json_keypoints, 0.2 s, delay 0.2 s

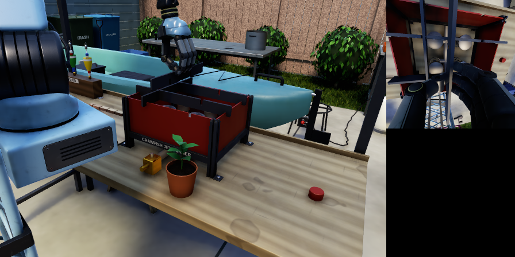R 585 129 314, 5 -23 -97, 23 -94 23, 1, tips 0 -14 175, 30 11 177, 0 11 177, -30 11 177. Base. Camera -96 -614 544, 65 63 -42, 71 -71 3
{"arm": {"points": [579.5, 156.1, 430.7, 582.9, 138.8, 311.6, 587.9, 118.6, 316.6], "thumb": [0.0, -13.7, 174.8], "index": [30.3, 11.1, 177.1], "middle": [0.0, 11.0, 177.3], "ring": [-30.3, 11.1, 177.0]}, "base": [0.0, 0.0, 0.000]}

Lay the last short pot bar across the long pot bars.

{"arm": {"points": [618.1, 66.1, 429.4, 620.0, 55.3, 309.5, 624.7, 36.1, 313.0], "thumb": [0.0, 12.4, 160.8], "index": [30.3, -3.0, 171.0], "middle": [0.0, -3.0, 171.0], "ring": [-30.3, -2.9, 171.0]}}
